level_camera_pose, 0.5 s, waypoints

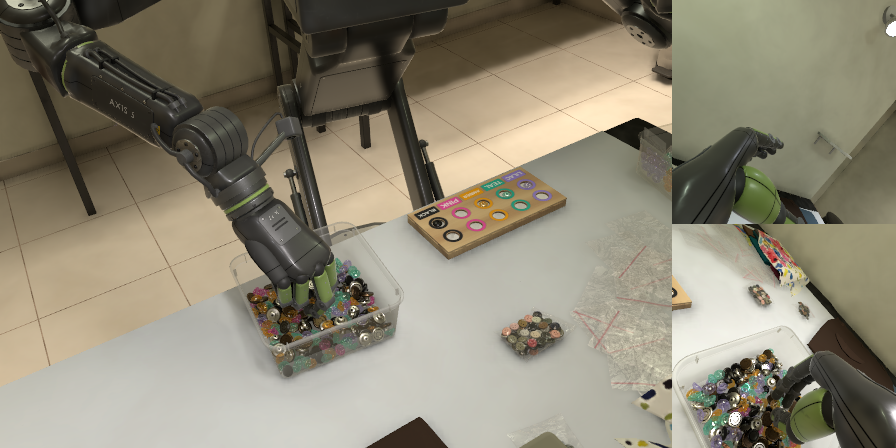R -82 559 556, 0 100 1, 76 1 -66, 6, tips 14 35 124, 24 57 126, 6 55 124, -9 41 58, -21 40 53. L 292 212 619, -79 12 -60, -57 22 79, 96, tips 15 12 123, 21 -106 124, 4 -106 125, -13 -107 122, -28 -104 102. Camera 602, -5 62 78, 100 9 0
R480640389500600501576501434006t500500500i500500500m500500500r500500500l500500500 L573553405421512440443522579096t500500500i500500500m500500500r500500500l500500500

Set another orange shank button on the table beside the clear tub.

R480636389500600501576501435000t501505499i499494498l500501499
